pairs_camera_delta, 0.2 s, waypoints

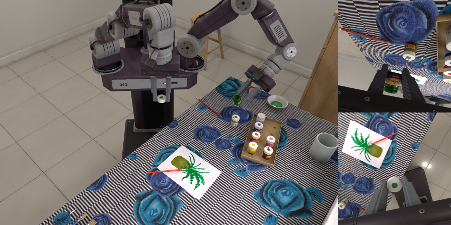R -25 -51 876, 0 73 69, -100 -4 5, 30. L 274 -45 1081, -67 73 16, 56 63 -53, 30. Camera 803, 0 -73 -68

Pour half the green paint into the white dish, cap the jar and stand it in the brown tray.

R: position x=+0 y=+1 z=+0 rotation rx=+0.1 ry=+0.3 rz=-0.3 grip=-6 | L: position x=-68 y=+13 z=-33 rotation rx=-1.4 ry=+5.7 rz=+11.5 grip=-6
